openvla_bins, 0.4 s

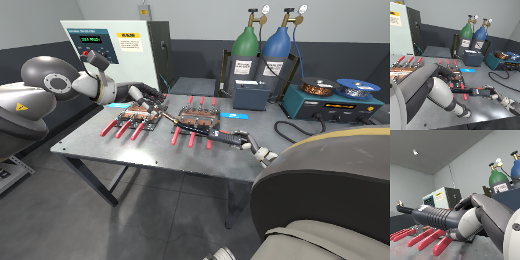R 169 43 589, -92 -3 39, 13 -96 25, 34, tips 9 13 104, 17 61 105, 2 59 104, -9 56 102, -23 58 92. L -103 -72 371, 77 49 42, 1 64 -77, 76, tips 13 5 104, 18 -84 106, 3 -84 106, -10 -84 102, -23 -83 89. Head -36 40. Camera 541, 0 -77 -64

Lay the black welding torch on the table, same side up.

175 121 138 117 133 129 61 128 128 128 128 128 128 128 128 128 128 128 128 128 128 128 128 128 128 128 128 128 241 128 128 128 128 128 128 128 128 128 128 128 128 128 128 128 128 128
